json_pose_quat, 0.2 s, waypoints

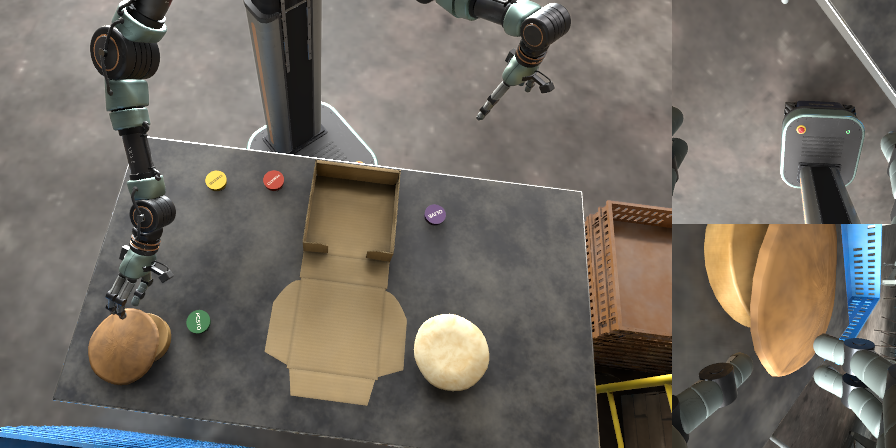R 343 -758 52, 33 -69 -64, 28 -58 76, 40, tips 0 -30 146, 12 28 147, -12 28 147. L 492 221 185, 0 0 -100, 0 -100 0, 126, tips 0 75 145, 12 -74 147, -12 -74 147. Base. Camera 806 -569 1172, -28 25 -93, 61 79 3
{"right": {"position": [0.343, -0.758, 0.052], "rotation": [0.411, 0.884, 0.200, 0.094], "gripper": 0.040, "thumb": [0.000, -0.030, 0.146], "index": [0.012, 0.028, 0.147], "middle": [-0.012, 0.028, 0.147]}, "left": {"position": [0.492, 0.221, 0.185], "rotation": [0.001, -1.000, 0.000, 0.001], "gripper": 0.126, "thumb": [0.000, 0.075, 0.145], "index": [0.012, -0.074, 0.147], "middle": [-0.012, -0.074, 0.147]}, "base": [0.000, 0.000, 0.000]}

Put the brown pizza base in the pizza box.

{"right": {"position": [0.347, -0.766, 0.038], "rotation": [0.411, 0.884, 0.202, 0.092], "gripper": 0.041, "thumb": [0.000, -0.030, 0.145], "index": [0.012, 0.027, 0.147]}, "left": {"rotation": [0.000, -1.000, 0.000, 0.001]}}
